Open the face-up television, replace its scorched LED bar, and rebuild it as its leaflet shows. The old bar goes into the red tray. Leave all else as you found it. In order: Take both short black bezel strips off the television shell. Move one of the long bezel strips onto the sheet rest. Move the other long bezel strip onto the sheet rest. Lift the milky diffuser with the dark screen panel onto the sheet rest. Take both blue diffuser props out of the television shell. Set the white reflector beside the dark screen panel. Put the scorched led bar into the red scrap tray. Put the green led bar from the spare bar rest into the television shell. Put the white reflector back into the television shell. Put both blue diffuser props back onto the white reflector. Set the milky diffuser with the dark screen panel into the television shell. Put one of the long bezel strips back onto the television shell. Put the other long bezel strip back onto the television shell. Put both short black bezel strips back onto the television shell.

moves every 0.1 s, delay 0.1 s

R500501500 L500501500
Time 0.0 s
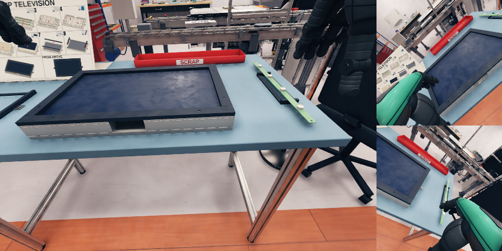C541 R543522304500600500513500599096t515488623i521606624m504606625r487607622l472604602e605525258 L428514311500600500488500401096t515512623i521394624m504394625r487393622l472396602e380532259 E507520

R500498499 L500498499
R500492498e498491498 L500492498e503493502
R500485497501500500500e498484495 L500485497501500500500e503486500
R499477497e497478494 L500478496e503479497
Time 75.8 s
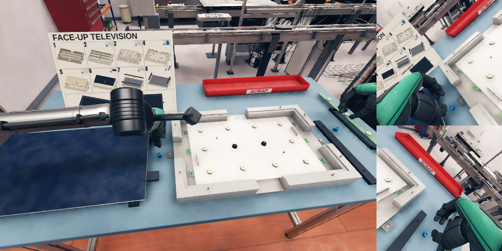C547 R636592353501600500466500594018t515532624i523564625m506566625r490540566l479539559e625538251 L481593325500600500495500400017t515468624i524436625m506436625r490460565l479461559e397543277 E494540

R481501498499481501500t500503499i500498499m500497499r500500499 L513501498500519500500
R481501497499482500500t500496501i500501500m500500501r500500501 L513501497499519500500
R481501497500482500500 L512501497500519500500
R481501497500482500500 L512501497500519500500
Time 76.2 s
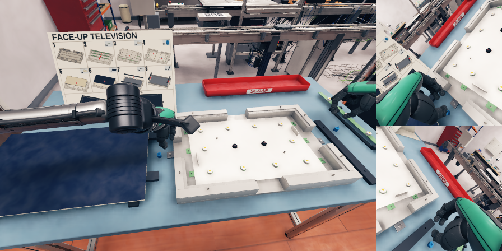C547 R627592352500600500442500582018t515531624i523563625m506564625r490540566l479539560e624538254 L486593323500600500468500405019t515470624i523436626m506436626r490460566l479461560e396543276 E494540

R481501497500482501500i500501501 L512502497500519499500e500496500
R481501497500482501500 L513501497500519499500
R481502497500482500500 L512501497500519500500
R482501497500482500500 L513501497500519500500
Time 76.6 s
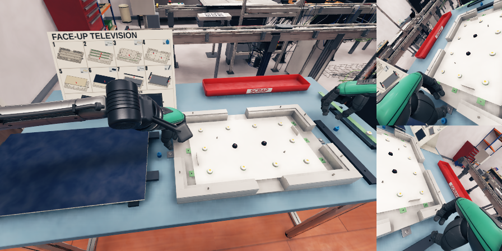C547 R620592351500600500423500564020t515530624i523565626m506564626r490540566l479539560e623539257 L491593322500600500443500418020t515470624i523436626m506435626r490460566l479461560e396542276 E494540

R481501497499482500500e495499511 L512501497500519500500
R481501497499482500500e495498512 L512501496500519499500
R481500497500482500500 L512501497499519499500
R481501497500482500500 L513502497499519500500
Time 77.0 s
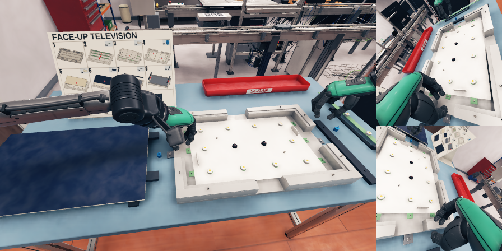C547 R613592350500600500411500545020t515530624i523565626m506564626r490540566l479539560e622539261 L496593321500600500425500434020t515470624i523436626m506435626r490460566l479461560e397541277 E494540

R481501497500482501500 L513501497500520500500
R482502497499482501500 L513501496500520500500e508498506
R482502497500482500500 L512501496500519500500e510498507
R481501497500482500500 L512501497500519500500e510500507
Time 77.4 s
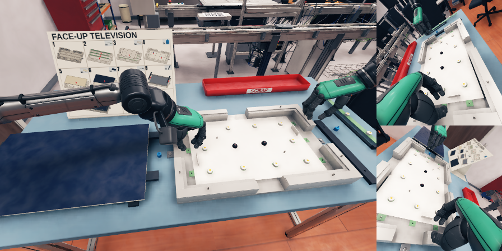C547 R605592349500600500402500520020t515530624i523565626m506564626r490540566l479539560e619540265 L501593320500600500410500457020t515470624i523436626m506435626r490460566l479461560e401542279 E494540

R481502497500482500500 L512503497500519499500e511504507
R482507498500483500500 L512508497500518499500
R485515498500485500500 L510515497500516500500
R491525498499491500500 L506524498500510500500
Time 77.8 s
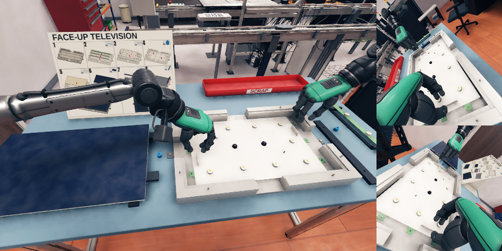C547 R597594348500600500400500495020t515530624i523565626m506564626r490540566l479539560e617541271 L506595319500600500402500482020t515470624i523436626m506435626r490460566l479461560e406544282 E494540

R497530499 L502530500
R500527499 L500527500
R500518500 L500519499
R499509500 L500509499
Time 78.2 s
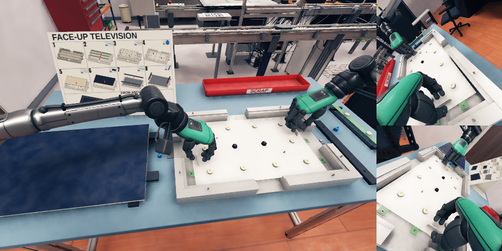C547 R596605348500600499401500490020t515530624i523565626m506564626r490540566l479539560e614545273 L507606319500600500401500488020t515470624i523436626m506435626r490460566l479461560e408550283 E494540

L499503500
hold
L500501500
R501501500
R501504500 L500503501
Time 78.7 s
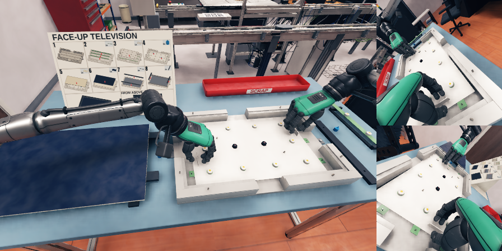C547 R596606348500600500401500490020t515530624i523565626m506564626r490540566l479539560e614545273 L507607319500600500401500488020t515470624i523436626m506435626r490460566l479461560e408551283 E494540

R501506500 L499505501
L499505501
R500502500
hold
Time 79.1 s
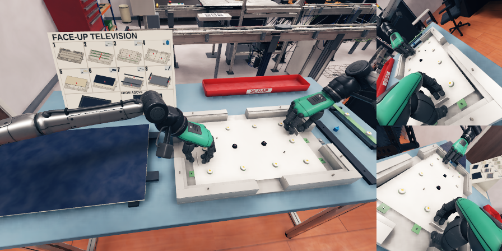C547 R596607348500600500401500490020t515530624i523565626m506564626r490540566l479539560e614545274 L507608319500600500401500488020t515470624i523436626m506436626r490460566l479461560e408551283 E494540

Rt500502501i500496500m500496500 Lt500497500i500505500m500504500
Rt500504501i500494500m500494500 Lt500495500i500507500m500506500
Rt500505500i500494499 Lt500495500
Rt500506500i500494500m500494500 Lt500495500i500508499m500506499
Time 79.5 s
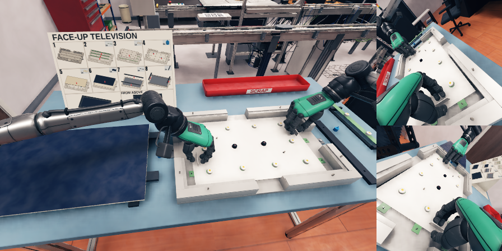C547 R596607348500600500401500490012t515533625i523559626m506559626r490540566l479539560e614545274 L507608319500600500401500488010t515466624i523441626m506441626r490460566l479461560e408551283 E494540

Rt500506500i500494500m500494500 Lt500495500i500507499m500506499
Rt500505500m500494500 Lt500495500i500507500m500506500
Rt500506499i500494499m500494499 Lt500495500m500505500
Rt500504499i500498499m500498499 Lt500495500i500500499m500504500
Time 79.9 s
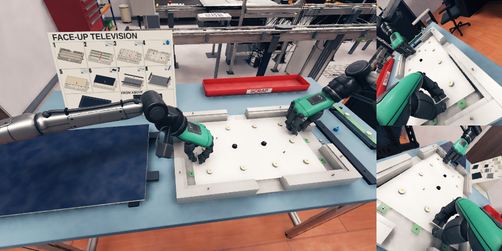C547 R596607348500600500401500490000t515539625i524554626m507554626r490540566l479539560e614545274 L507608319500600500401500488000t515462625i524447626m506446626r490460566l479461560e408551283 E494540

Rt500506498i499496499m500496498r500500499l500500499 Lt500497499i499504498m500502499
Rt501512495i498494497m499494496r500500497l500500497 Lt501491496i498507497m500504497r500500498l500500498
Rt501515494i498491496m499492495l501500497 Lt502485494i498510497m499506496r500500497l501500497
Rr500500497 Lt502484494m499507496
